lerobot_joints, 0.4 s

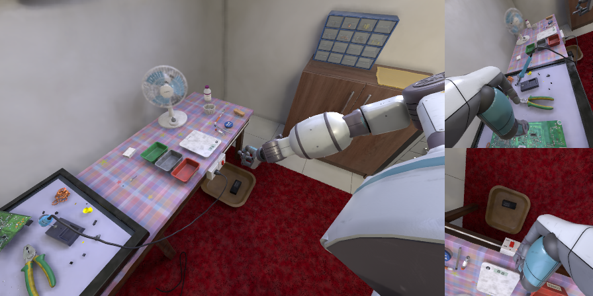R joints 85 81 -99 107 17 -23 -108, 638 -530 637, 96 9 -26, -26 -3 -97, 0, tips 30 55 100, 26 60 154, 8 54 93. L joints 89 89 -69 112 102 -46 -28, 610 454 862, 0 -1 -100, -73 68 -1, 25, tips 22 -26 153, 22 -90 155, 8 -54 93. Torso joints 373. Base. Head -40 46. Camera 217 -52 1324, 53 -45 -72, -65 -76 0
{"right_j1.pos": 84.6, "right_j2.pos": 81.4, "right_j3.pos": -98.7, "right_j4.pos": 106.7, "right_j5.pos": 17.0, "right_j6.pos": -22.9, "right_j7.pos": -108.3, "right_grip.pos": 0, "right_thumb_x.pos": 29.8, "right_thumb_y.pos": 54.8, "right_thumb_z.pos": 99.9, "right_index_x.pos": 25.8, "right_index_y.pos": 59.8, "right_index_z.pos": 153.6, "right_middle_x.pos": 8.2, "right_middle_y.pos": 54.4, "right_middle_z.pos": 93.2, "left_j1.pos": 89.2, "left_j2.pos": 88.9, "left_j3.pos": -68.6, "left_j4.pos": 112.0, "left_j5.pos": 102.2, "left_j6.pos": -45.6, "left_j7.pos": -28.0, "left_grip.pos": 21, "left_thumb_x.pos": 21.9, "left_thumb_y.pos": -26.2, "left_thumb_z.pos": 153.2, "left_index_x.pos": 22.3, "left_index_y.pos": -89.7, "left_index_z.pos": 155.1, "left_middle_x.pos": 8.5, "left_middle_y.pos": -54.1, "left_middle_z.pos": 93.0, "t1.pos": 373.1, "forward.pos": 0.0, "left.pos": 0.0, "turn_left.pos": 0.0, "pan.pos": -40.2, "tilt.pos": 45.9}

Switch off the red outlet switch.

{"right_j1.pos": 76.1, "right_j2.pos": 73.9, "right_j3.pos": -95.0, "right_j4.pos": 94.3, "right_j5.pos": 7.0, "right_j6.pos": -17.3, "right_j7.pos": -98.9, "right_grip.pos": 0, "right_thumb_x.pos": 29.8, "right_thumb_y.pos": 54.7, "right_thumb_z.pos": 100.1, "right_index_x.pos": 25.4, "right_index_y.pos": 59.6, "right_index_z.pos": 153.8, "right_middle_x.pos": 8.1, "right_middle_y.pos": 54.4, "right_middle_z.pos": 93.1, "left_j1.pos": 89.1, "left_j2.pos": 88.9, "left_j3.pos": -68.6, "left_j4.pos": 112.0, "left_j5.pos": 102.3, "left_j6.pos": -45.6, "left_j7.pos": -28.0, "left_grip.pos": 21, "left_thumb_x.pos": 22.0, "left_thumb_y.pos": -26.8, "left_thumb_z.pos": 153.2, "left_index_x.pos": 22.2, "left_index_y.pos": -89.4, "left_index_z.pos": 155.1, "left_middle_x.pos": 8.4, "left_middle_y.pos": -54.3, "left_middle_z.pos": 92.7, "t1.pos": 373.1, "forward.pos": 0.1, "left.pos": 0.3, "turn_left.pos": 0.0, "pan.pos": -40.1, "tilt.pos": 45.9}
